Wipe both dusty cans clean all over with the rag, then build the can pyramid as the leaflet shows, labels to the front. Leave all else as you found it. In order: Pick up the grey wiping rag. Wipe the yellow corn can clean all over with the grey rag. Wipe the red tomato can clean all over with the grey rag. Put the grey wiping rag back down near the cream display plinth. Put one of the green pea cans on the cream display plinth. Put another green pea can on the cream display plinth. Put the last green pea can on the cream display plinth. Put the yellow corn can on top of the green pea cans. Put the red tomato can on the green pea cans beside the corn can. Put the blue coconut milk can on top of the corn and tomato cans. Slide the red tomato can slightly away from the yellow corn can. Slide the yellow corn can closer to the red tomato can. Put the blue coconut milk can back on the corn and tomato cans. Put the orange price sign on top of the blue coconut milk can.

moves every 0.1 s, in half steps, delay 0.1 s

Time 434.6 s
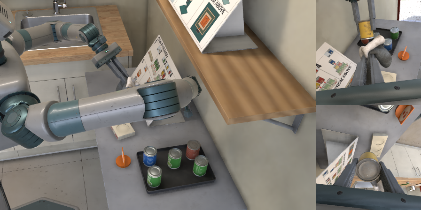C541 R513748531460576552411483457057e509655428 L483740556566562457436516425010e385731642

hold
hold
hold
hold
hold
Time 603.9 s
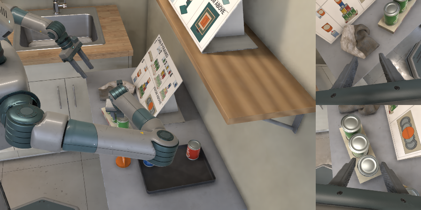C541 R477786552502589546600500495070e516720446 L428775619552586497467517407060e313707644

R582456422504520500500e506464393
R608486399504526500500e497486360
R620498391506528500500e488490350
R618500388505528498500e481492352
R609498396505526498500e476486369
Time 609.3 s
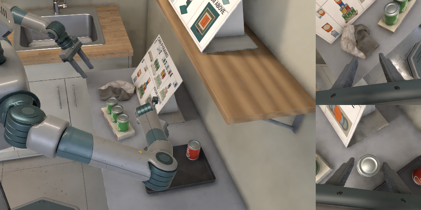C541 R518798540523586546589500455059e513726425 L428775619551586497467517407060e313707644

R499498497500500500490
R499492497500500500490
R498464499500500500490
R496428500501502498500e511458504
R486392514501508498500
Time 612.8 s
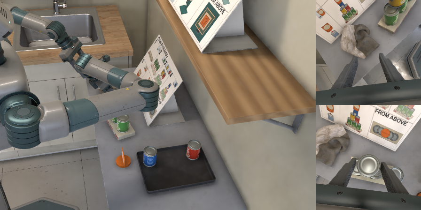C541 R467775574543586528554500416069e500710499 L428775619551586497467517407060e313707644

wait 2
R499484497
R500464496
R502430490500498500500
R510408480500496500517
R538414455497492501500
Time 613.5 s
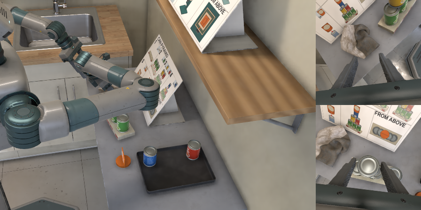C541 R467769574543586528554501416070e501706498 L428775619552586497467517407060e313707644

R573436431497486501500
R603466413499482502500e571466356
R619486404500478500500e572480329
R624500401500478500500e564492317
R624508401500478500500e550502316 Le502498501
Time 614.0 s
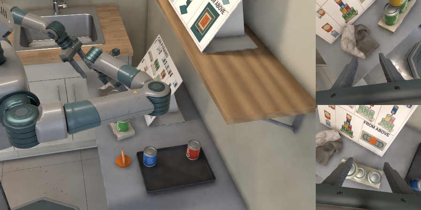C541 R483760561540586532562500422086e513699472 L429775619552586497467517407060e313707644

R626514404500478500500e535504315
R625518406500478500500
R627524406500478500500
R629526407500478500500
R630530410500478500500
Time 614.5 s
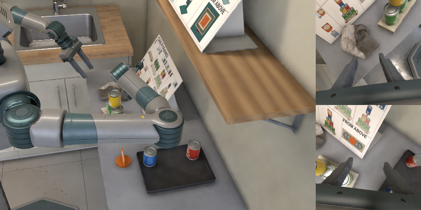C541 R507763543534586537573500432086e518701437 L428775619552586497467517407060e313707644

R629534412500478500500e483508361
R628536413500480500500
R630540414500480500500
R630544416500480500500
R630546416500480500500
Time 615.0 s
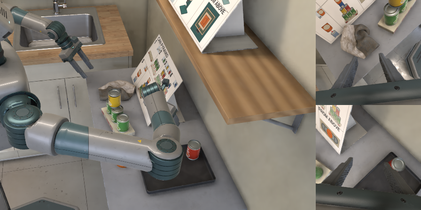C541 R532770526528587541582500443086e514703412 L428775619552586497467517407060e312707644

R626548421500480500500
R615544427501482498500e486512458
R583532448
hold
hold
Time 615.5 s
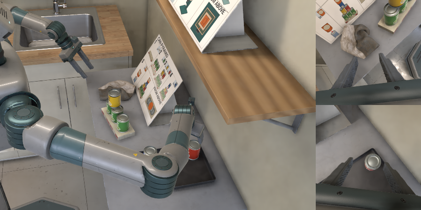C541 R554779513523587544589501454086e511705404 L429775618551586497467517407060e313707644

hold
hold
hold
R503530510498500499492
R508560520
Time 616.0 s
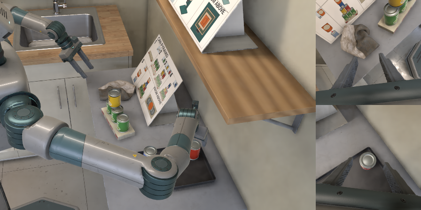C541 R556780512523587544589500454084e511706404 L428775619551586497467517407060e313707644

R511582528
R513580528
R511570523
R508554518
R505536510
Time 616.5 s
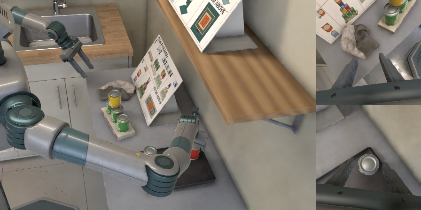C541 R558795518523587544589500454078e513713411 L429775619551586497467517407060e313707644

hold
R500506500
hold
hold
R499498497500500500460
R499498497500500500460
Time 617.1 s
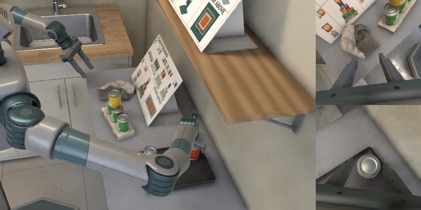C541 R558797518523587544589500454078e513715412 L428775619551586497467517407060e312707644

R499498497500500500460
R498498499500500500490
R498492499500500500490
R496462499503498499490e501480496
R492424499e502464490
R472388507e502446484
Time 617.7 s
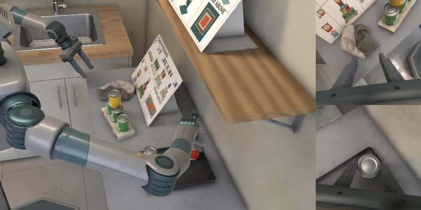C541 R558795518523587544589500454056e513713411 L429775619551586497467517407060e313707644

R444374518502496501500e503444491
R412380535502492501500e506446502
R387394545500490500500
R372410552500488500500
R364418556500488500500
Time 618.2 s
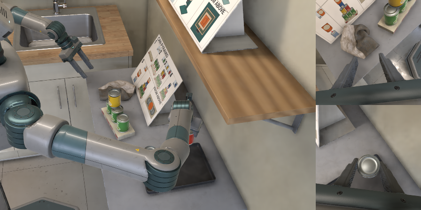C541 R545774524522586546591500458056e514703411 L428775619551586497467517407060e313707644

R361422557500488500500
R358424560502488501500e515466557
R356430559500490500500e515464569
R355434561499490502500e515460580
R354438561499490502500e513464590
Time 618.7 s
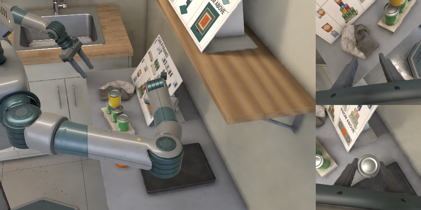C541 R519759535519586547593499464056e516696421 L428775619551586497467517407060e313706644

R355442563502488501500e509462602
R352448564502488501500e506462609
R354454565500490500500
R354470565500490500500
R363494564500492500500
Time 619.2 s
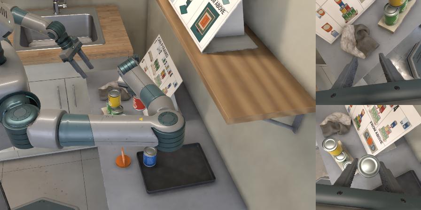C541 R491749548515586548596499471056e518689442 L428775619551586497467517407060e313707644

R396546551e494534609
R433594537502496501500e495568575
R466618523e497588544
R482616513e497584525
R492580505e498560512
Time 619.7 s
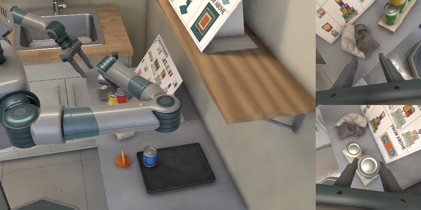C541 R474762558514586549597500474056e517699458 L428775619551586497467517407060e313707644

Re498536506
R496514499
hold
hold
hold
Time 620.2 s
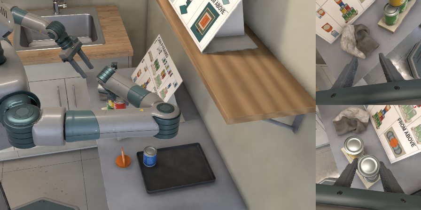C541 R474770559514586549597500474056e516704459 L428775619551586497467517407060e313707644

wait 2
R496506505499500502500
R496516511
R496524511497500501500
R498524506
R498518499
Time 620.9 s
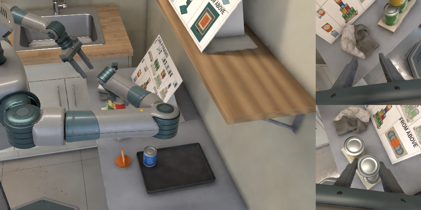C541 R473773560513587548597500474056e516706461 L428775619551586497467517407060e313707644

R500512496
hold
R499502497500500500514
R499500497500500500512
hold
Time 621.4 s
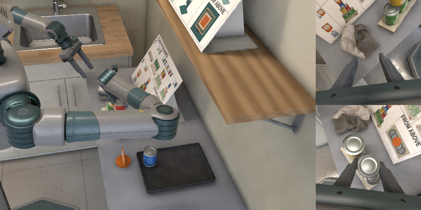C541 R473775560513587548597500474069e516707461 L428775619552586497467517407060e313707644

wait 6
R500500496
hold
hold
R499484497
R500464496
R497428490e503448497
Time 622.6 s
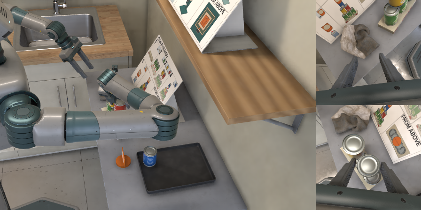C541 R473774560513587548597500474068e516707461 L428775619551586497467517407060e313707644

R499404478502504501517e507428488
R515410454502524501500e504434478
R534442427500546500500e506458468
R552488406500570500500e506496466 Le502506501
R567526395500584500500e507524464
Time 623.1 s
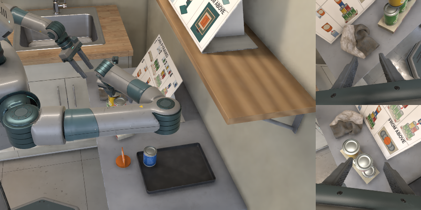C541 R477761551521587545590500456085e517697456 L428775619552586497467517407060e313707644

R574550387500592500500e503544469 Le504498501
R576560383500594500500e500552470
R574558382498596499500
R571556379498596499500
R569552378498598499500e501534468
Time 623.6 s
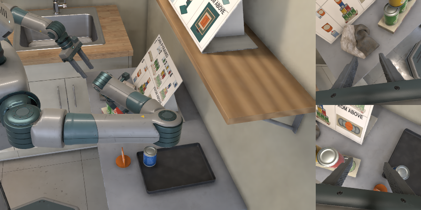C541 R491771530542587524548501412085e517706449 L428775619551586497467517407060e313706644

R568548376498598499500e501510468
R565542377498598499500e503484469
R559538381498592499500e503486463
R541526413498568499500e502492473
R524514447e500500483
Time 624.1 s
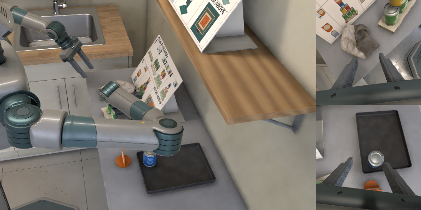C541 R503779508548587495488501401085e518706442 L428775619552586497467517407060e313706644

Re502496494
hold
R500498496
hold
hold
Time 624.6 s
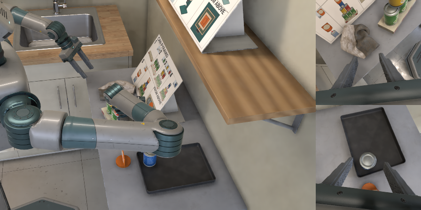C541 R505780505548587491481500402085e518706441 L428775619551586497467517407060e313707644

R510532495500500500492
R521560495
R528582493
R529580492
R524570492
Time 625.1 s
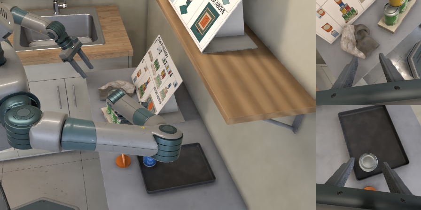C541 R508790505548587490481500402077e517712439 L428775619551586497467517407060e313707644

R520556492
R512536496e498512493
Re499504497
hold
hold
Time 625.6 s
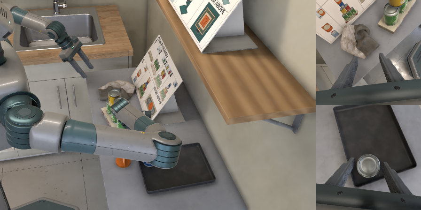C541 R511797504548587491481500402077e517715438 L428775619552586497467517407060e313706644

hold
hold
R499498497502500501460
R499498497502500501460
R499498497500500500460
R499498497500500500490
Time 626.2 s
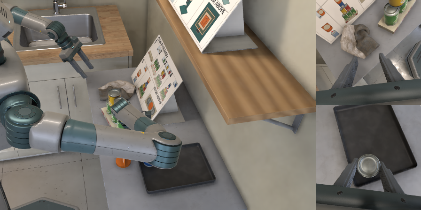C541 R511797504548587491481500402057e517715438 L428775619551586497467517407060e313706644

R501478498500500500490
R500442500500498500490
R496408516501482498500
R489386541500458500500e509420499
R480382565501434498500e508410501
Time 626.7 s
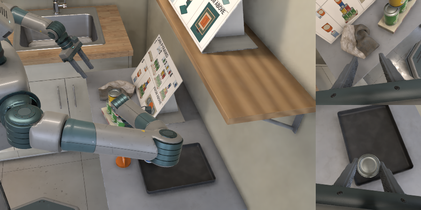C541 R511787506548587495489500401057e518709437 L428775619551586497467517407060e313706644

R474388582500418500500e507410498
R469398589500408500500e502420488
R466406590500404500500e499422485
R463410589503404499500e497430480
R459416587503404499500e495434479
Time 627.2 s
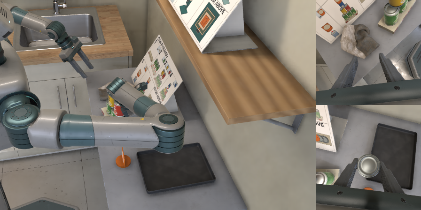C541 R505767523543587522546500411057e518692436 L428775619552586497467517407060e313706644

R453422585503404499500
R451426584502402501500
R448430583502402501500
R445434580502402501500e495464502
R439442578503402499500e497470514
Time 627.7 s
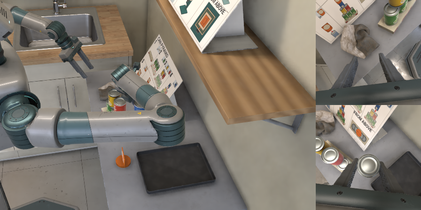C541 R496754540521588544590500457057e517683434 L428775619551586497467517407060e313706644

R438446575503402499500e497472526
R435454572502404501500e499484538
R432458568502404501500e500496551
R431462566504404501500e500506564
R428468563504402501500e500520579
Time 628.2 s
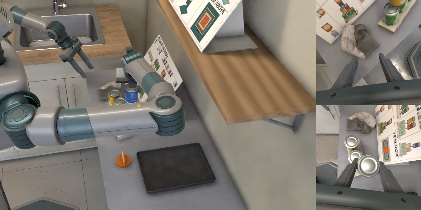C541 R483745554490588547598500521057e517679442 L428775619551586497467517407060e313706644

R424478559504402501500
R423486557503402499500
R429510548503414499500
R444542537503432499500
R462554522502456501500
